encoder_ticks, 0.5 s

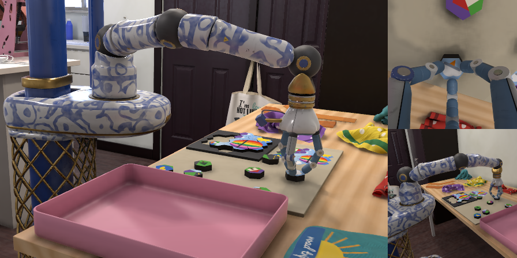R joints -132 -77 -120 50 -60 75 -74, 623 -286 39, 2 1 -100, 36 93 1, 27, tips 0 -22 145, 19 11 145, -18 10 145. Torso joints 536. Base. Camera 565 -1330 382, -18 95 -24, 98 19 3
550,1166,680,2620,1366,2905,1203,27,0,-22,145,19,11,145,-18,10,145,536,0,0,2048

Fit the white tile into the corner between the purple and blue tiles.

644,1285,687,2897,1387,2838,1317,12,0,-15,143,8,5,141,-8,5,141,535,0,0,2048
